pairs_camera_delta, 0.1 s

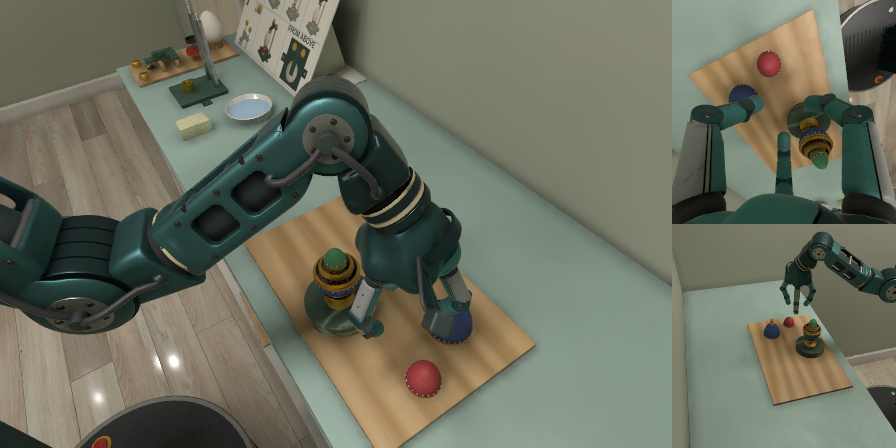R 73 94 484, 5 68 74, -93 -23 28, 55, tips 0 -36 153, 31 18 153, -31 18 153. Camera 557, -6 -67 -74

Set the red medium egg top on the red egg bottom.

position x=+26 y=+37 z=+2 rotation rx=-0.1 ry=+0.3 rz=-0.3 thumb thumb_x=+0 thumb_y=+0 thumb_z=+0 index index_x=+0 index_y=+0 index_z=+0 middle middle_x=+0 middle_y=+0 middle_z=+0
